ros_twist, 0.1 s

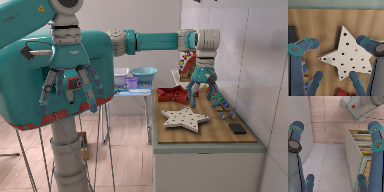R 394 -145 247, 0 0 -100, 1 100 0, 126, tips 0 -73 123, 72 0 123, 0 72 123, -72 0 123. L 471 300 125, 0 0 -100, -3 -100 0, 83, tips 0 52 123, 45 0 123, 0 -45 123, -45 0 123. Base. Camera 845 -390 436, -65 68 -36, 73 69 -2

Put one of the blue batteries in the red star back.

right_twist: {linear: {x: 0.000, y: 0.000, z: 0.000}, angular: {x: 0.00, y: 0.00, z: 0.00}}
right_gripper: {position: 0.126}
right_thumb: {thumb_x: 0.000, thumb_y: 0.000, thumb_z: 0.000}
right_index: {index_x: 0.000, index_y: 0.000, index_z: 0.000}
right_middle: {middle_x: 0.000, middle_y: 0.000, middle_z: 0.000}
right_ring: {ring_x: 0.000, ring_y: 0.000, ring_z: 0.000}
left_twist: {linear: {x: 0.026, y: 0.208, z: -0.044}, angular: {x: 0.00, y: 0.01, z: -0.08}}
left_gripper: {position: 0.066}
left_thumb: {thumb_x: 0.000, thumb_y: -0.032, thumb_z: -0.001}
left_index: {index_x: -0.018, index_y: 0.000, index_z: -0.001}
left_middle: {middle_x: 0.000, middle_y: 0.018, middle_z: -0.001}
left_ring: {ring_x: 0.018, ring_y: 0.000, ring_z: -0.001}
cmd_vel: {linear: {x: 0.000, y: 0.000}, angular: {z: 0.00}}
